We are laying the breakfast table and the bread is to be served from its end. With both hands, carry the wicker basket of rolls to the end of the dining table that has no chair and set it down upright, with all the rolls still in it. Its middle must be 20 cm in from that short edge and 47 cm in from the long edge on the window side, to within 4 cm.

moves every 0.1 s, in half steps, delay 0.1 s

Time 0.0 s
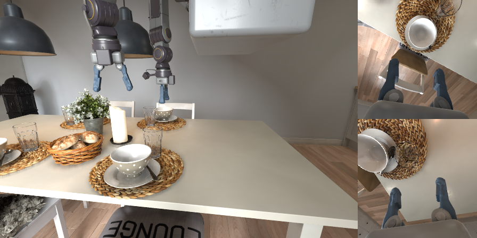C516 R483534424500600500514500599072e481418424 L453516364500599513599499511072e457426309

hold
B501501497
B504503491
B508506481
B512509471
B517512462
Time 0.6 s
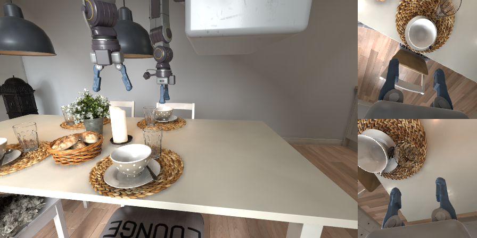C516 R484534424500600500517500599072e482418424 L452516365500599513600499509072e454426310

B521515454
B524517445
B527519438
B530521431
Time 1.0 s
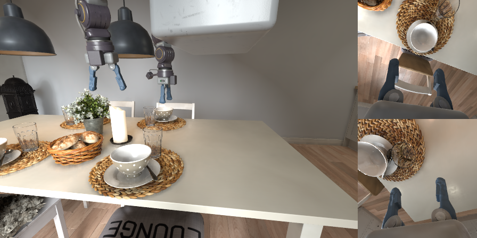C516 R485534425500600500529500596072e484418425 L447516370501599512600499496072e441426315

B532523426
B534524422
B536524419
B538525416
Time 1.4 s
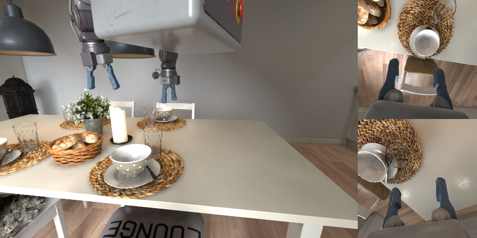C516 R489534425500600500551500586072e488418426 L439516381504599512596499472072e418426331

B538525415
B537525415
B537525417
B536524419
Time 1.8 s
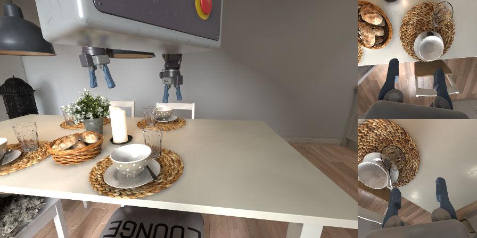C516 R493534424500600500571500571072e492418425 L433516394507599510586499449072e401426350

B534523423
B532522427
B529520433
B527518439
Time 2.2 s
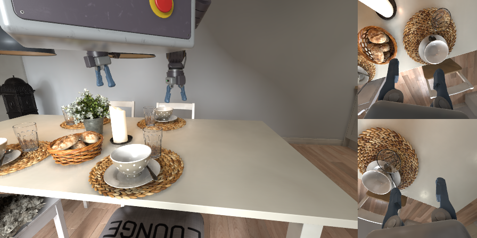C516 R496534423500600500583500556072e495418424 L431516405509599509575499433072e392426366

B523516447
B519514455
B515512464
B512509473
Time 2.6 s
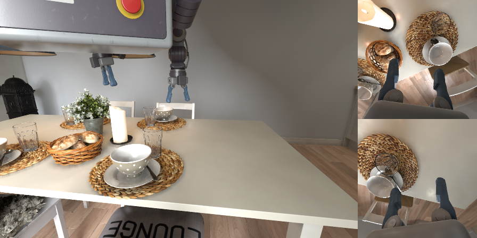C516 R498534422500600500591500540072e497418423 L431516415510599507562499422072e386426384

B508506483
B503502492
hold
hold
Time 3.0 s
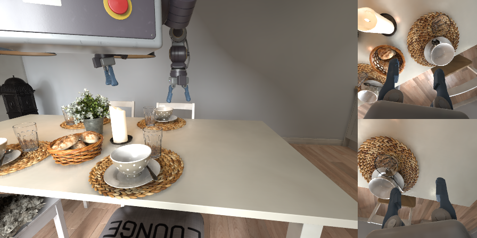C516 R498534421500600500593500536072e498418423 L432516418511599507559499419072e385426388

hold
hold
hold
R476500501501502502464 L480500503502496499464
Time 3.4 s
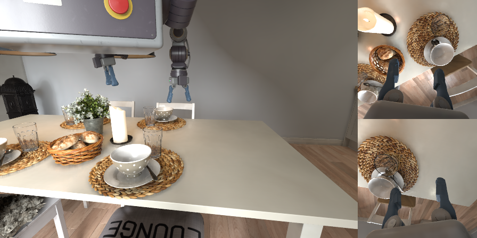C516 R499534421500600500593500537072e498418423 L432516418511599507559499419072e385426387

R447502499502506503500 L455502503503490498500
R406504501505510506500 L419504508505482496500
R374506499507514510500 L391510511506474495500
R354510499508518511500 L377516512506470495500
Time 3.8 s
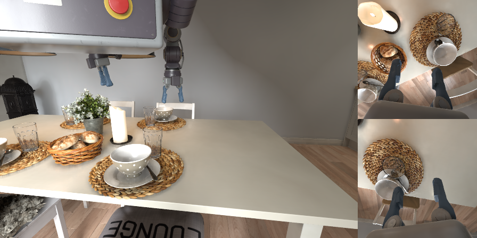C516 R487535422498600502595502532052e489418422 L422517419512599510565500424055e377426385

R346514498510518513500 L370524512507468492500
R343520497510520513500 L368532511507466492500
R344526499510520513500 L370540512508466494500
R346532498511520514500e422544489 L370550512508464494500
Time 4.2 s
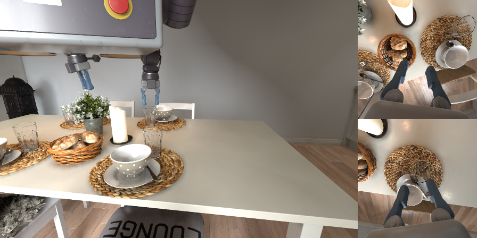C516 R462538422492599508597506522036e471422418 L400521421514598516578499437036e361430379

R349538498511520514500e444560509 L371558511508464494500
R350544500511520514500e458580524 L372570513510462493500
R351550501512522516500e462596529 L376580511510462493500
R358558501512522516500e464610529 L381592511510462493500
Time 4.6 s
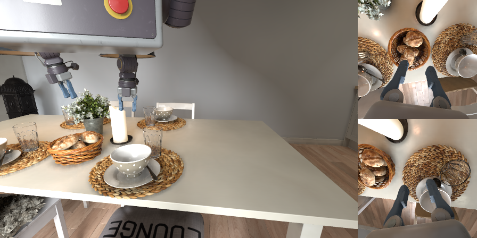C516 R438545422486598515599512512036e462433421 L380532423514596523589498455036e349438373

R368564501512524516500e464626522 L386602511510462493500
R381570501514524515500e468634514 L396612511511462494500
R394574502512522513500e474640505 L404618509511462494500
R415574503511520512500e482630496 L423616507511464494500
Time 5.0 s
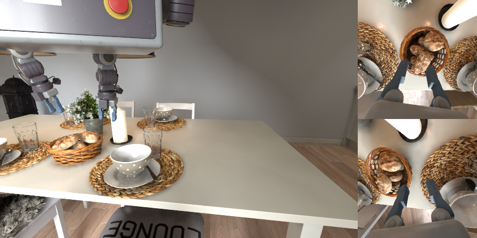C516 R419554422481596523598519501036e458448423 L364547425512595530596496472036e343448371

R436570505510518510500e491618492 L441608504509468496500
R459558506509514508500e497592490 L462588506508476497500
R478546504508510507500e499566488 L478566504505482496500
R491530504e498538491 L491542504
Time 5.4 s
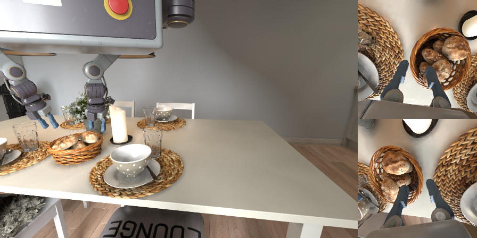C516 R408564422478593529597525493036e455468422 L354563425509593535599495488036e341462371

Re499518496
L500506503503498500500
L501500502
hold
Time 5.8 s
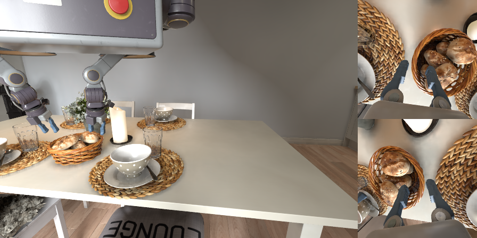C516 R407567422478592531596526492036e455472421 L354567426509593537599494491036e342466371

hold
hold
R499514498500504500500e503520498 L502514506500504500500
R496530498500506500500e508542494 L504530512499506498500
R493554500500510500500e508568484 L507554520499508498500
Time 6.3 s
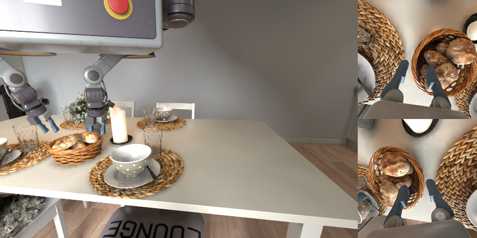C516 R407568422478592531596526492036e455473421 L354568426509593537599494491036e342467371

R494572505500510500500e508580474 L510572523500508500500
R492582509e506582465 L510582523500506500500
R491580512e503574460 L508580521
R492568513e498558461 L508566517
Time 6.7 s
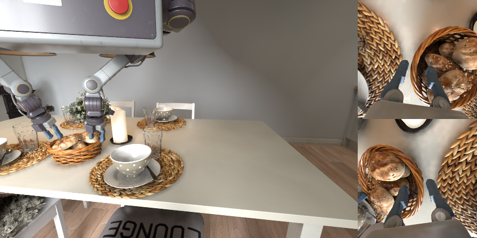C516 R406579423480593532596526486036e456487416 L355579430511593536599494487036e350479376

R493550510e498542467 L505550514
R495530506 L503530508
hold
hold
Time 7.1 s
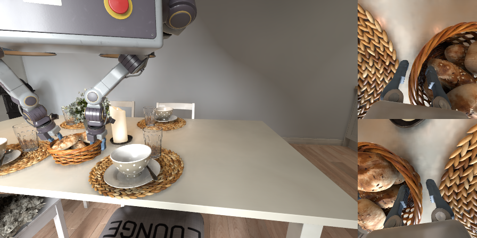C516 R405587424480593532596526486036e456492412 L356587432511593536599493486036e354486377

R500500500500500500464 L500502500500500500464
L500500500
hold
hold
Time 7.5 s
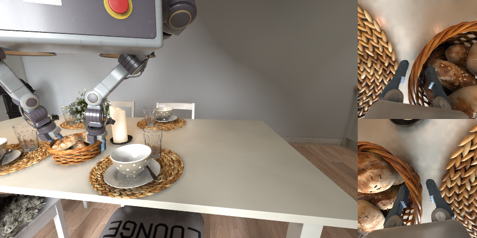C516 R405588424480593532596526486036e456493411 L356588432511593536599493486034e354486377

hold
hold
hold
hold
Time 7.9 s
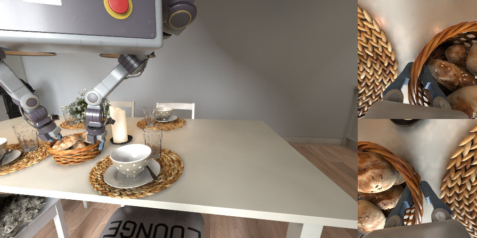C516 R404587425479592532596526486008e456493411 L356588432511593536599493486009e354486377

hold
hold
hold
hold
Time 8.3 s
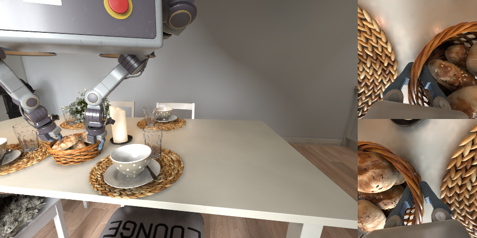C516 R404587425479592532595526486008e456493411 L356588432511593536599493486008e354486377

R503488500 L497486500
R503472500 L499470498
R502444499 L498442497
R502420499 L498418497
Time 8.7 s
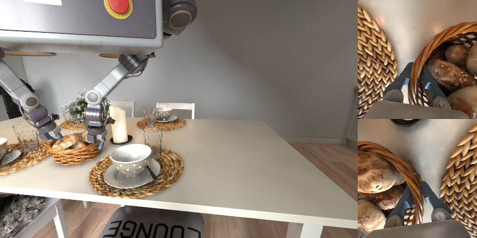C516 R405585424479592532595526486008e456490414 L357585432511593536599493487008e352482377

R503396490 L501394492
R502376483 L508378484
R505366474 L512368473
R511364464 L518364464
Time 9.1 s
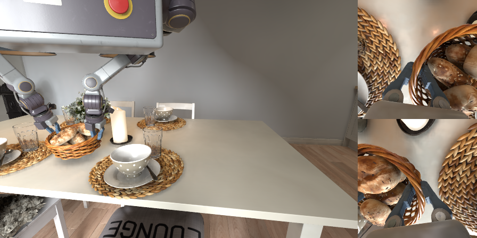C516 R406569423480593532596526486011e458478422 L356569430510593536599494487011e344466374

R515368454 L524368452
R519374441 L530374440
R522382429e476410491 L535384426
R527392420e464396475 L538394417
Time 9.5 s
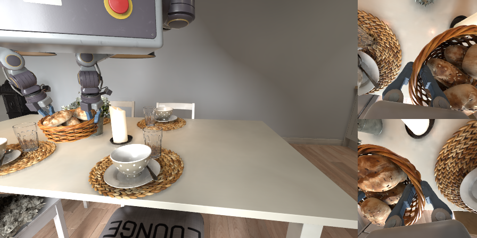C516 R408550416480593532596526486011e459469425 L359550423510593536599494487011e339454366

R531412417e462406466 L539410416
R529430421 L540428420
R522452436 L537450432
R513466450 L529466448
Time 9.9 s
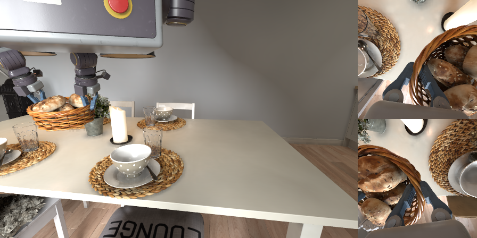C516 R414535403480593532596526486008e454454421 L363535410510593536599495487008e334444353

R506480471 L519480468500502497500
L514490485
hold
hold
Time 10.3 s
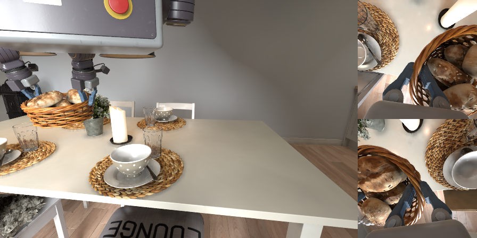C516 R416530397480593532596525486008e451451418 L366530404510593536599494487008e333442347

hold
B500499500
B499495500
B499489500
B498483500
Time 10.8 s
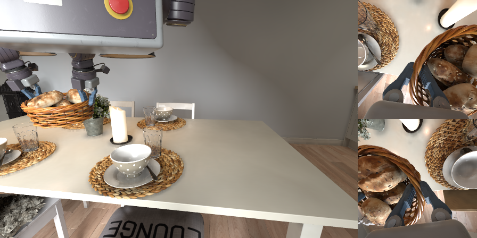C516 R417530397480593532596525486008e452451418 L367530404510593537599495487008e334442347

B498477500
B497472500
B496466500
B496461500
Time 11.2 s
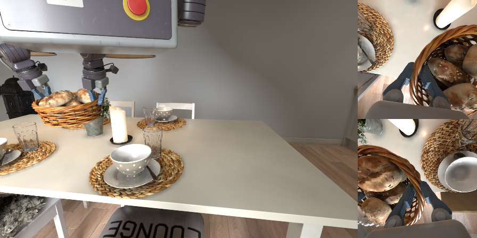C516 R425530399480593532596525486008e460451420 L375530406510593537599494487008e342442349

B495456500
B495452500
L509500498 B494447501
B494443501
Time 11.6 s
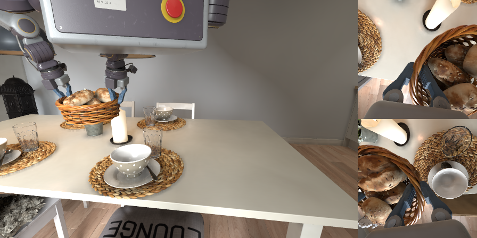C516 R443530404480593532596525486008e478451425 L393530411510593537599494487008e360442354

B494439500
B493436500
B493433500
B492430500
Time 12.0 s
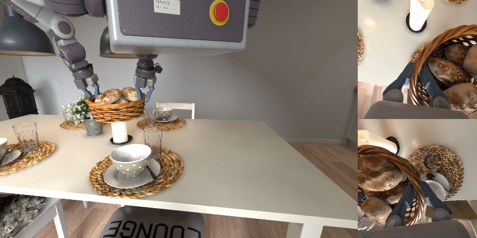C516 R467530411481593532596525486008e502451432 L417530418510593537599494487008e384442360

B492428500
B492426500
B492425500
B492423500
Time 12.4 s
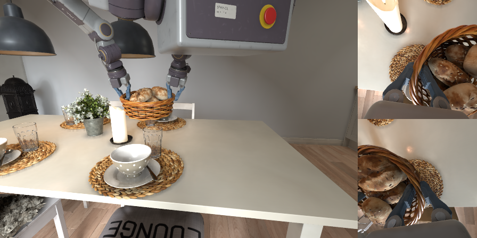C516 R500530419481593532596525486008e539451442 L450530426510593537599494487008e421442370

B492423501
B492423501
B492424500
B492424500
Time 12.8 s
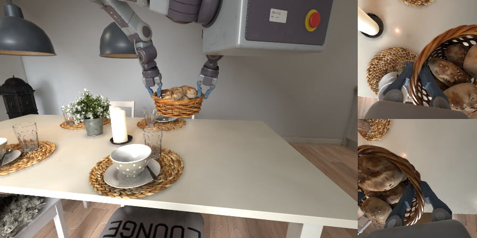C516 R527530427481593532596525487008e562451448 L477530434510593537599494487008e444442376

B492426500
B492427500
B492430500
B493432500
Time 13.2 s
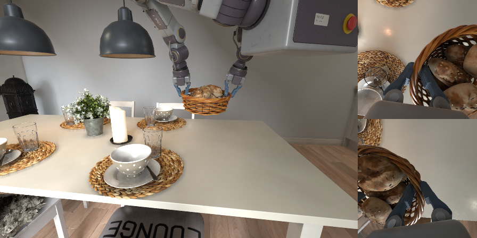C516 R561530436481593532596525487008e599451459 L511530443510593537599494487008e481442387

B493435500
B493438500
B494443500
B495447500
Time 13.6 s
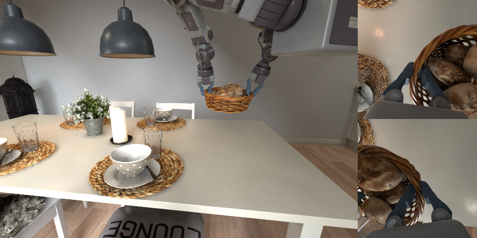C516 R584530443481593532596525487008e619451464 L534530450510593537599494487008e501442392

B495451501
B495455501
B495460500
B496466500
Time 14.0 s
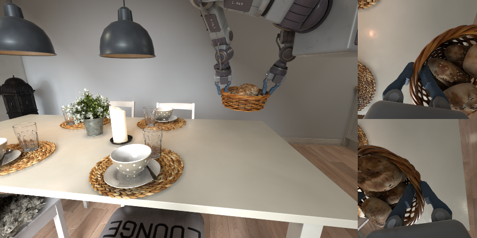C516 R605530448481593532596525487008e639451470 L554531455510593537599494487008e521442398

B497471500
B498476500
B498482500
B499488500
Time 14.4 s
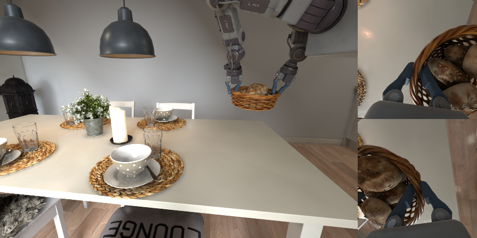C516 R617530452480593532596525487008e651451473 L567531459510593537599494487008e534442401

B499494500
hold
hold
hold
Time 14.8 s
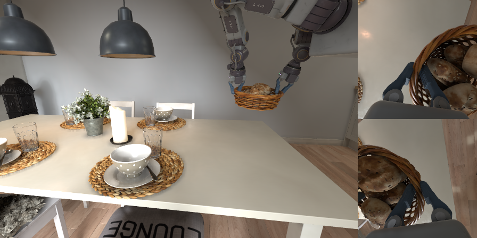C516 R620530452480593532596525487008e655451474 L570530459510593537599494487008e537442402

hold
hold
R492514499e495496494 L507514500499502498500
R493532500498500501500e491502492 L507532500
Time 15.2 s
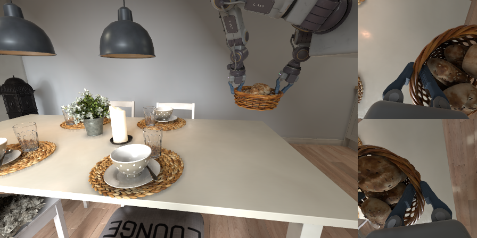C516 R620530452480593532596525487008e655451474 L570531459510593537599494487008e537442402

R493556500497500502500e488518491 L510558500496502498500
R494574502496500501500 L510578500493502498500
R492594503494500502500e495566504 L511598502
R494606505494500502500 L513610500493500498500
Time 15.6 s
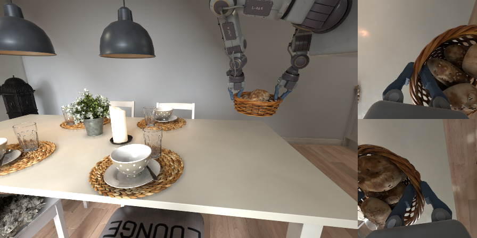C516 R620540453481593530596524486008e653453473 L570540460511593535599494487008e537446406

R492614503494502502500e513604510 L513618500493500498500
R492616503494502502500e530624513 L513620500492502499500
R492616503494502502500e538628507 L514620499492502499500
R495616504494502502500e542620499 L516620498493502498500
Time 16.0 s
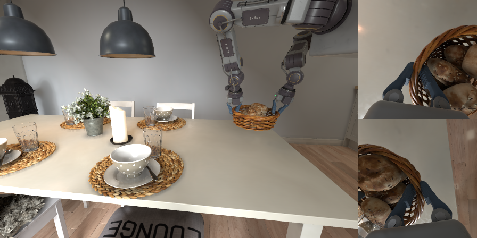C516 R620560453481595526596523486008e657474475 L570561460511595531599493487008e540460418

R495608504e532594489 L516610498
R494594502e520572483 L515596496
R491574502e516556481 L513574498
R491556502e515548484 L512556496499502498500
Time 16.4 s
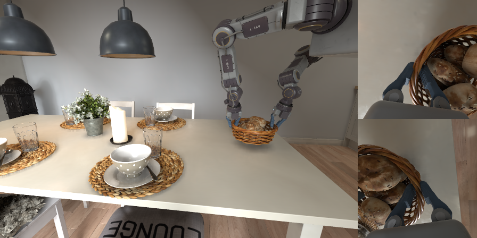C516 R620577453482595524596522485008e661488473 L570578460511595529599492488008e544472423

R491538502e512536486 L512538499
R491526502 L512528499
R491518502 L512518499
L512512499
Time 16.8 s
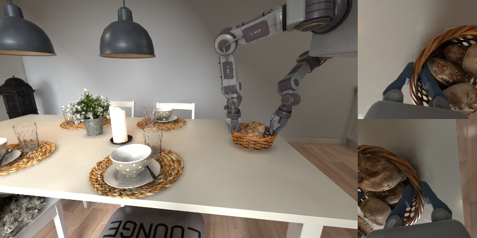C516 R621582453482595524596522485008e663492472 L570583460511595529599492487008e546476424

R490506500
R492506499501500502500
R492506499
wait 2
R492506499500500503524 L513502498499502498524
hold
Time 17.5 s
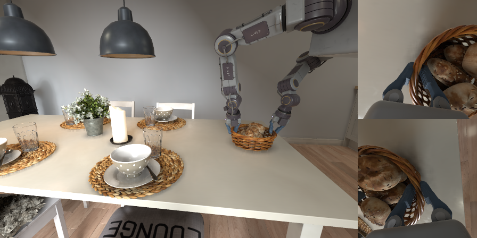C516 R620582454482595524596522485008e663492471 L570584460511595529599492487008e546477425

hold
L508500497500500500500
hold
hold
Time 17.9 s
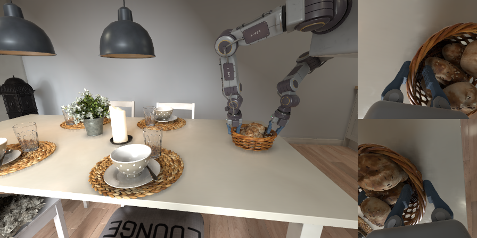C516 R619583453481595524596523485031e663493471 L572584460512595528599491487031e547477425

R500496500 L500498500
R503482498 L499484498
R505462494500500500528 L497462492502500499528
R509434488 L493434488
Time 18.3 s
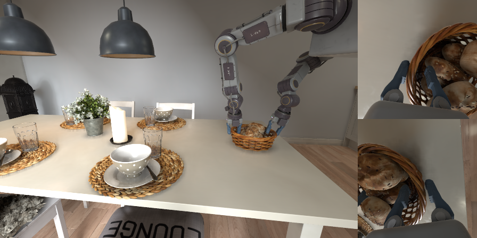C516 R619582453481595524596523485032e663492471 L572584460512595528599492487032e546476425

R511410484 L491410482
R514388482 L490388480
R516376481e478428517 L489378476
R514382482e465412506 L490384477
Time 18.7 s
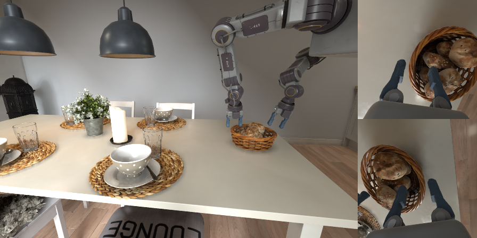C516 R622567451480595523596524485051e662484476 L570568457512595529599491487056e539462417

R514402485e460402500 L493402480
R510436490 L498436487
L500466493
hold
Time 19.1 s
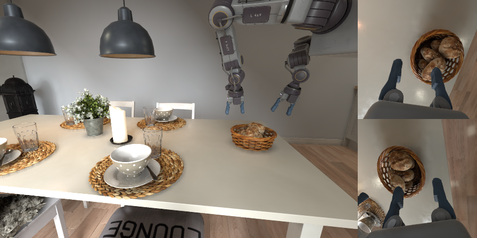C516 R623553448480595524596524485060e658473476 L569554454512595529599491487060e537454411

hold
hold
hold
hold
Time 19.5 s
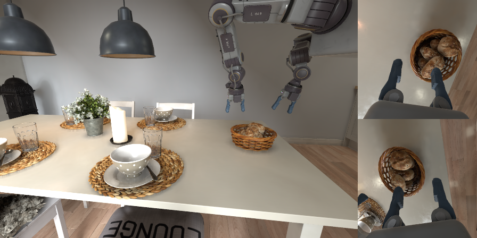C516 R624551448481595524596523485060e657471476 L569552454512595529599491487060e537453410

hold
hold
hold
hold
